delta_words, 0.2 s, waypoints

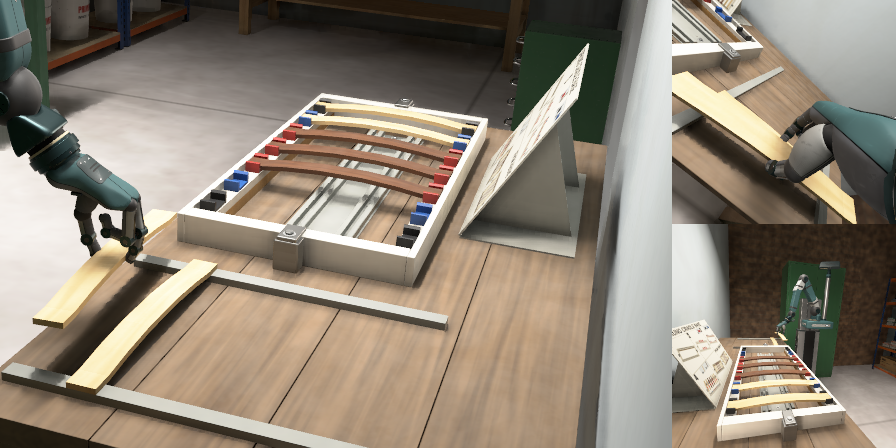R -251 553 1127, 3 100 7, 98 -2 -22, 19, tips 15 22 124, 15 70 125, 7 44 67. Base. Camera 649, 3 40 92, 100 -7 0

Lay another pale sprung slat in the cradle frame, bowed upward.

R right 21 up 14 away 33 tipnear 3 ccw 8 tipright 1 close 15t501515497i502484496m500500498 B500500500
